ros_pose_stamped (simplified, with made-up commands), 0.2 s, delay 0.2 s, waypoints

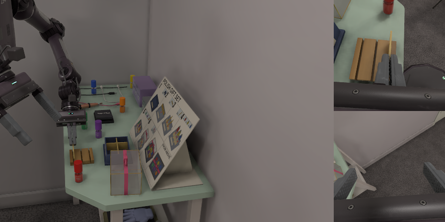R 407 -401 368, 67 -13 -73, -19 -98 0, 110. L 325 55 61, 24 -69 -68, -94 -33 0, 2. Base. Camera 701 -1079 741, -2 91 -42, 100 5 6
right_pose: {position: {x: 0.4073, y: -0.4008, z: 0.3682}, orientation: {x: 0.927, y: -0.089, z: 0.364, w: 0.034}}
right_gripper: {position: 0.1100}
left_pose: {position: {x: 0.3250, y: 0.0548, z: 0.0615}, orientation: {x: 0.749, y: -0.530, z: 0.324, w: 0.231}}
left_gripper: {position: 0.0016}
base: {forward: 0.0000, left: 0.0000, turn_left: 0.000}

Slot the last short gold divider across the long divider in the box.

right_pose: {position: {x: 0.4079, y: -0.4011, z: 0.3673}, orientation: {x: 0.926, y: -0.089, z: 0.364, w: 0.034}}
left_pose: {position: {x: 0.3340, y: 0.0553, z: 0.0770}, orientation: {x: 0.771, y: -0.497, z: 0.333, w: 0.219}}
left_gripper: {position: 0.0000}
base: {forward: -0.0001, left: 0.0004, turn_left: 0.001}
